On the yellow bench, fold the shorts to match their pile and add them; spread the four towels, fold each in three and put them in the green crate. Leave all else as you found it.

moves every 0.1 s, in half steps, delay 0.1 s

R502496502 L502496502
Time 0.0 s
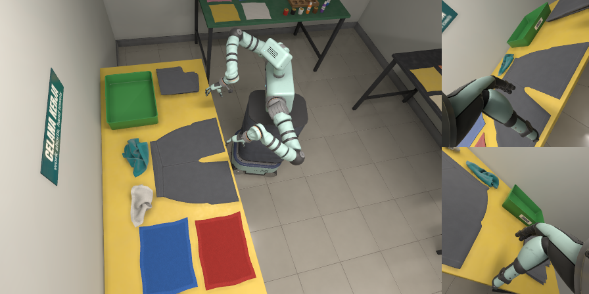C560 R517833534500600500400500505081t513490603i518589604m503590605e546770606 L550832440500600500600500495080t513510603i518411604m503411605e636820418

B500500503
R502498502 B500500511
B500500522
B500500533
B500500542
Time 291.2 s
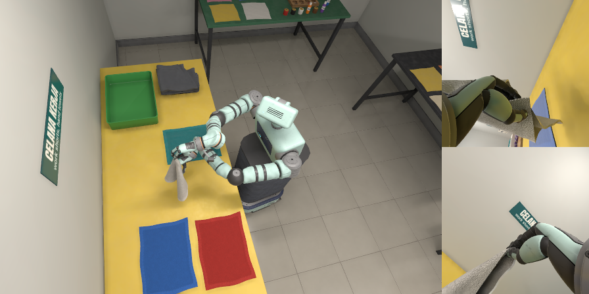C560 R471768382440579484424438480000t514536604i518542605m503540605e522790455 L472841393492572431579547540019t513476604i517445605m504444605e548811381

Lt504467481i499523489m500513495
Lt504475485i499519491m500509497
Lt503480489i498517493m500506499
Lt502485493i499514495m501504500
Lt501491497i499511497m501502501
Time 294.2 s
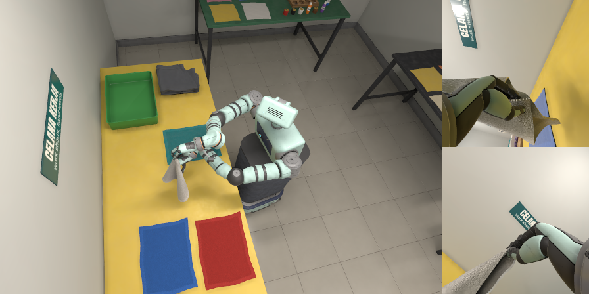C560 R471768382440579484424438480000t514536604i518542605m503540605e522790455 L472842393492572431579547540005t513469604i518451605m503451605e548812381

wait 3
Lt500497499i500503499m500501500
Lt502484494i499511496m500505498
Lt504471484i499520490m501510495
Lt506464476i498525486m501513493
hold
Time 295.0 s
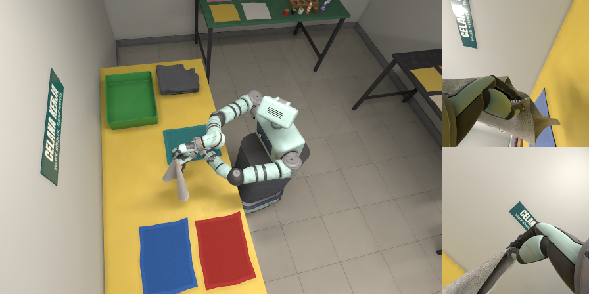C560 R471768382440579484424438480000t514536604i518542605m503540605e522790455 L472842393492572431579547540000t513466603i517454604m504455603e548812381

Lt506464476
Lt505464475i498525485m499511494
hold
Lt505463475i498526485m499512494
hold
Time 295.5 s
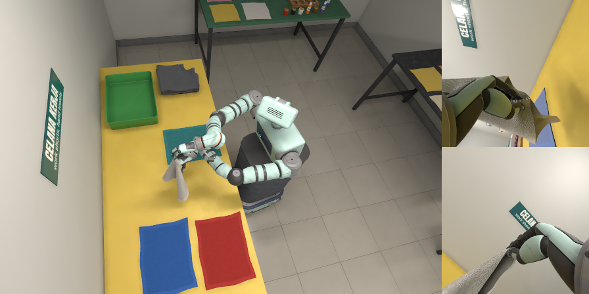C560 R471768382440579484424438480000t514536604i518542605m503540605e522790455 L472842393492572431579547540000t514466603i518454604m504457603e548812381

Li498527485
Lt505463474i498527484
Lm501510495
Li498527484
hold
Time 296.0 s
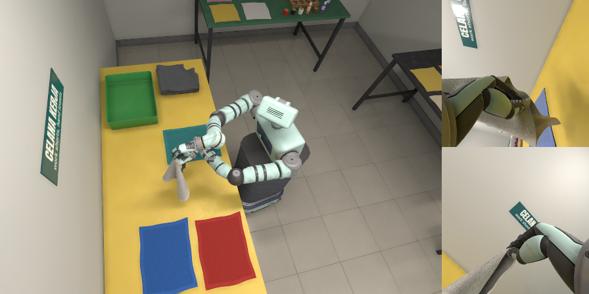C560 R471768382440579484424438480000t514536604i518542605m503540605e522791455 L472842393492572431579547540000t514466603i518454605m503458603e548812381

Lm500510494
Lt505462474
hold
hold
Li498528484
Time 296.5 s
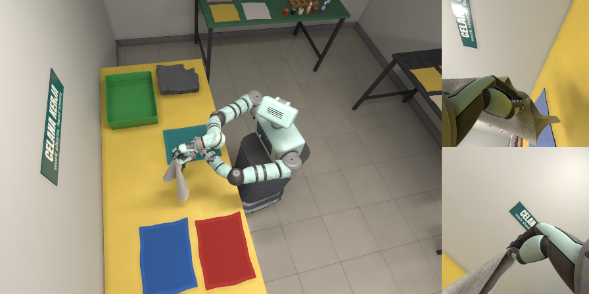C560 R471768382440579484424438480000t514536604i518542605m503540605e522791455 L472842393492572431579547540000t514466603i518454605m503459603e548812381

hold
hold
Lt506461473i498528483m501510494
hold
hold
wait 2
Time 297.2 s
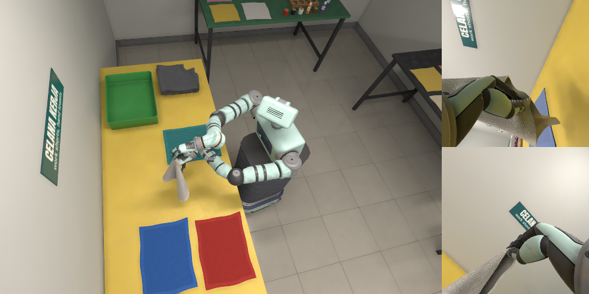C560 R471768382440579484424438480000t514536604i518542605m503540605e522791455 L472842393492572431579547540000t514466604i518454605m504459603e548812381

hold
hold
hold
R505496503500498500500 L512494508502504498500
R507496503500492500500 L523490516503510495500
R507496503500488500500 L535488525505516495500
